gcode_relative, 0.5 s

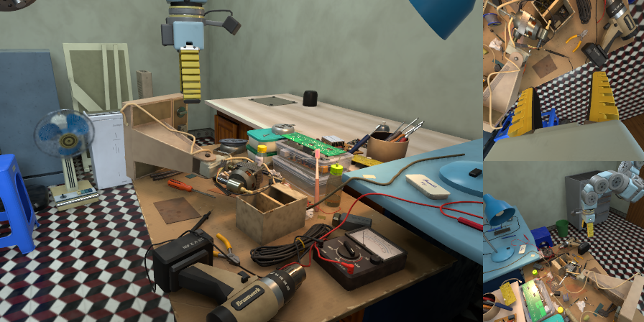R 570 167 315, 0 0 -100, -19 -98 0, 85. Base. Camera 407 -457 429, 38 85 -36, 92 -40 2

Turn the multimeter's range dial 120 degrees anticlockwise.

G91 G1 X88.9 Y-83.4 Z12.5 A0.2 B-0.4 C-35.2 S38.2
